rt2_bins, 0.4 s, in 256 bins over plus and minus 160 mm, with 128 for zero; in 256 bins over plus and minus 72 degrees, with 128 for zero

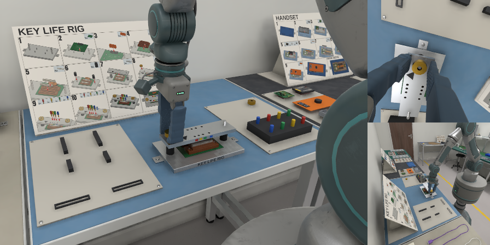R 506 158 65, 9 3 -100, 95 31 9, 36. Base. Camera -105 198 396, 88 -11 -45, -12 -99 2

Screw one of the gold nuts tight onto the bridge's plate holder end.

0 119 136 128 127 128 215 153 128 128 128
